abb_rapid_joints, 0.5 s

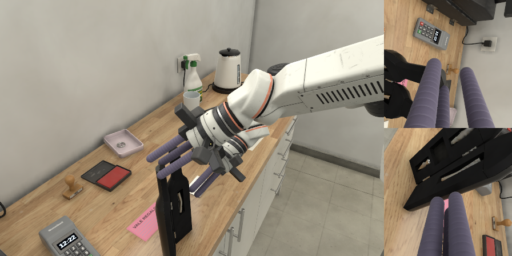R joints 47 74 121 130 19 43 -59, 635 -205 135, 81 38 -45, 35 32 88, 9. L joints 143 -3 43 91 -80 -38 7, 735 -117 311, 77 -18 -61, 60 -11 79, 29. Torso joints 795. Camera 787 349 680, -21 -83 -52, -97 25 0
T_ROB_R: MoveAbsJ [46.9,73.6,120.7,129.7,19.2,43.2,-58.5], vmax, fine, tool0;
T_ROB_R: g_MoveTo 8.8;
T_ROB_L: MoveAbsJ [143.0,-3.2,43.3,90.6,-79.6,-38.0,6.5], vmax, fine, tool0;
T_ROB_L: g_MoveTo 28.8;
Set_torso [794.8];

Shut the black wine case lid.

T_ROB_R: MoveAbsJ [48.1,70.8,119.9,127.6,18.7,44.0,-59.7], vmax, fine, tool0;
T_ROB_R: g_MoveTo 0.0;
T_ROB_L: MoveAbsJ [142.4,-3.4,43.1,90.5,-79.6,-37.7,6.6], vmax, fine, tool0;
T_ROB_L: g_MoveTo 17.5;
